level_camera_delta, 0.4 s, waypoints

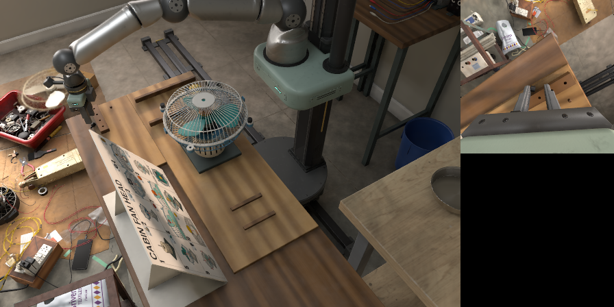R -516 929 987, -1 100 0, -1 0 100, 28. Base. Camera 1797, -3 76 65, 100 4 0

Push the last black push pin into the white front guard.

R506500487500444499500 B500500500
